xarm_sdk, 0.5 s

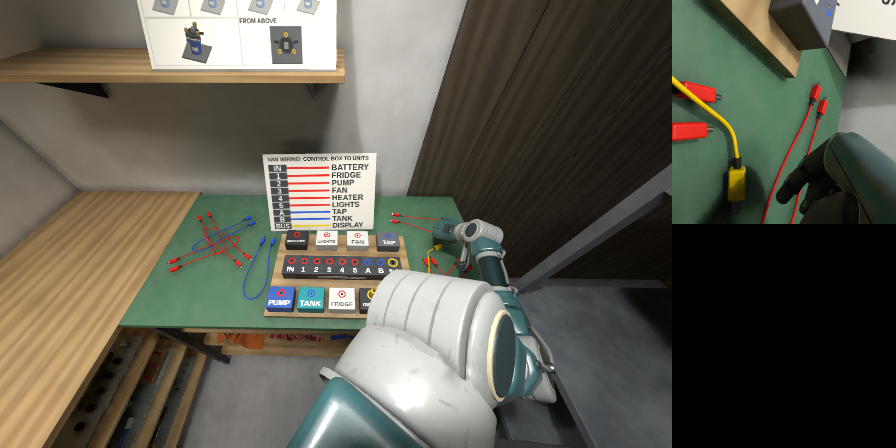R 70 -719 855, -15 -61 -78, 98 0 -19, 14, tips 15 27 124, 15 67 126, 7 44 74, -10 40 66, -21 39 60. Base. Head -54 49. Camera 95 -69 1520, 39 -52 -76, -80 -59 0
arm.set_servo_cartesian([69.9, -719.1, 854.6, -166.2, 36.9, 98.5])
arm.set_gripper_position(121)
arm.move_thumb(15.2, 26.7, 124.2)
arm.move_index(15.2, 66.8, 125.8)
arm.move_middle(6.5, 43.9, 73.9)
arm.move_ring(-9.8, 40.0, 65.9)
arm.move_little(-21.0, 39.2, 59.7)
base.move(0.0, 0.0, 0.0)
head.move(-53.6, 49.1)

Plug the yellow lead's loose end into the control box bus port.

arm.set_servo_cartesian([71.1, -716.0, 855.4, -174.6, 41.0, 74.2])
arm.set_gripper_position(115)
arm.move_thumb(15.3, 26.7, 124.2)
arm.move_index(14.9, 66.8, 125.9)
arm.move_middle(6.5, 44.0, 74.1)
arm.move_ring(-9.8, 40.4, 66.1)
arm.move_little(-20.8, 39.0, 59.8)
base.move(-0.1, 0.1, 0.0)
